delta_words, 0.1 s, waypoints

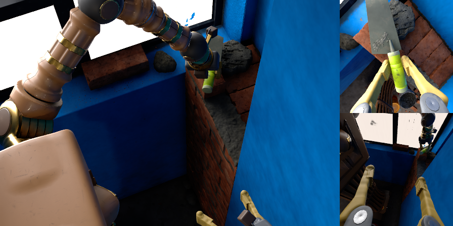R 81 1059 345, -49 42 76, 87 18 46, 100. L 75 1207 795, 25 94 24, 96 -21 -18, 25. Camera 1366, -3 88 48, 100 3 0

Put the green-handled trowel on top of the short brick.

R right 1 up 1 tipaway 0 L left 21 down 7 away 20 tipaway 1 cw 1 close 11
